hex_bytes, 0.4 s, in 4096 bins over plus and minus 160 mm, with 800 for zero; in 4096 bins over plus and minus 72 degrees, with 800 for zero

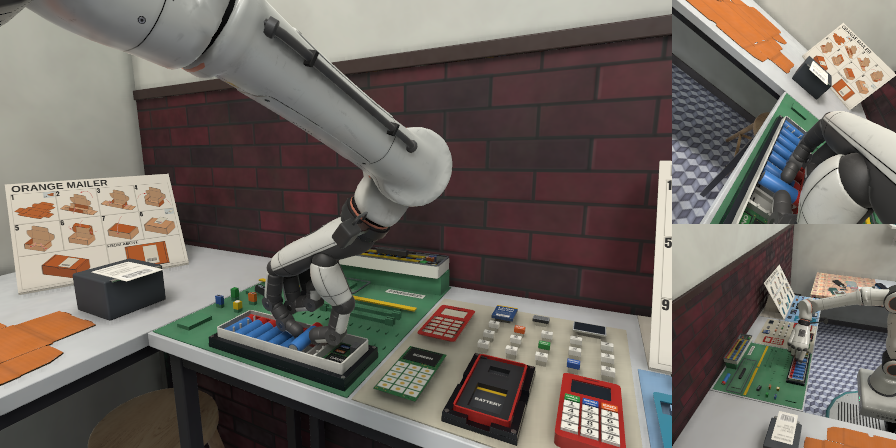R -49 283 560, -2 100 7, -85 -5 52, 3, tips 24 49 155, 25 83 157, 9 63 89, -14 60 80, -31 59 73. Base. Camera 309, -1 20 98, 100 3 0

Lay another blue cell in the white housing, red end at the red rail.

8147FC8187FE85B7FDFFF800800800800800800800800800800800800800800800800800800
